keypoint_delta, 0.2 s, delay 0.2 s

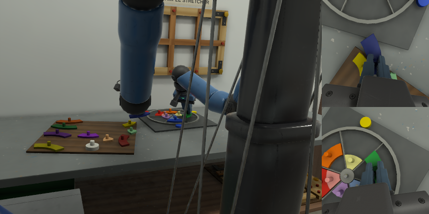R 143 351 1287, 24 83 50, 91 0 -42, 10. L -74 330 1176, 18 98 10, 49 0 -87, 10. Base. Camera 409, 1 26 97, 100 -4 0

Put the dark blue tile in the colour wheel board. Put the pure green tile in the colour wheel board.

R500504499509501497491501505 L535499533496501492517501479 B500500500
